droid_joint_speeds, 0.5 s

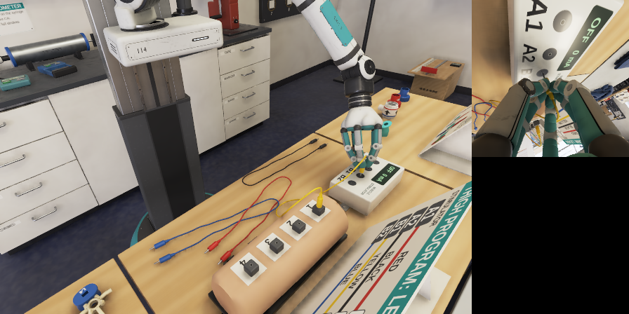R joints -44 73 68 -57 44 118, 647 361 100, 51 -31 -80, 70 -40 60, 10, tips 0 -14 149, 9 -3 147, 7 9 148, -8 11 149, -14 -1 151. Torso joints 861. Base. Camera 1012 -244 581, -71 40 -58, 52 85 -6

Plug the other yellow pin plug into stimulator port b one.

[0.00, 0.04, -0.03, -0.01, 0.00, 0.01, 1.00, 0.000, 0.000, 0.000, 0.000, 0.000, 0.000, 0.000, 0.000, 0.000, 0.000, 0.000, 0.000, 0.000, 0.000, 0.000, 0.000, 0.000, 0.000, 0.000]
